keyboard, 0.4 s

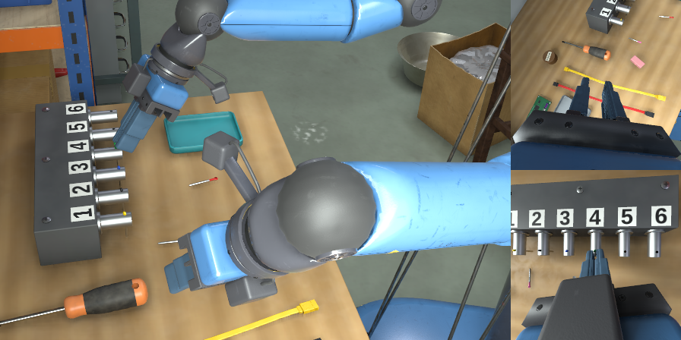R -169 648 878, -51 84 -21, -39 0 92, 5. L -44 537 506, -50 77 41, 82 26 51, 24. Camera 710, 2 62 78, 100 -4 0

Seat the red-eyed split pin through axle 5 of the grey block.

R> w1 i1 l2 z15
